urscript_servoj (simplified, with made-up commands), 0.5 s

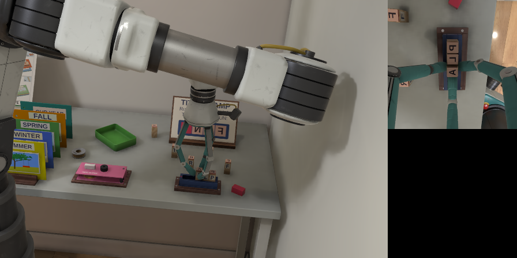R joints 72 63 -87 112 -107 80 50, 423 -253 726, -2 -2 -100, -100 -1 2, 13, tips 0 -15 199, 13 7 200, -8 5 198. Torso joints 292. Base. Camera -390 -746 1358, 75 47 -47, 56 -82 7
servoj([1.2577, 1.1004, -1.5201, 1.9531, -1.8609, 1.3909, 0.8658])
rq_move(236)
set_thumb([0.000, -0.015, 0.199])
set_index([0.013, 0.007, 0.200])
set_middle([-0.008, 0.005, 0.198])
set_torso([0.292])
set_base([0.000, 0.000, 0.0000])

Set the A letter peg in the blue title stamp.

servoj([1.2436, 1.1259, -1.5183, 1.9684, -1.8761, 1.3517, 0.8595])
rq_move(255)
set_thumb([0.000, -0.010, 0.198])
set_index([0.007, 0.000, 0.197])
set_middle([-0.006, 0.004, 0.198])
set_base([0.000, 0.000, -0.0002])
